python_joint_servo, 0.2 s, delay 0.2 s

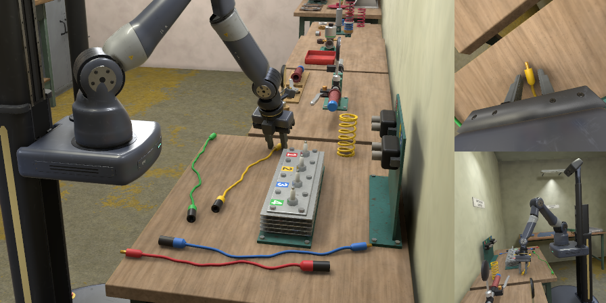R joints -31 55 91 41 22 -80, 466 306 15, 11 35 -93, 96 -28 0, 34. Torso joints 492. Base. Camera 673 -1360 659, -20 91 -37, 98 21 0
arm.servo_j([-0.536, 0.961, 1.591, 0.714, 0.392, -1.392])
arm.gripper.move(0.034)
torso.move(0.492)
base.move(0.000, 0.000, 0.000)

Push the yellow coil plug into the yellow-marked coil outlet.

arm.servo_j([-0.536, 0.958, 1.592, 0.707, 0.395, -1.385])
arm.gripper.move(0.000)
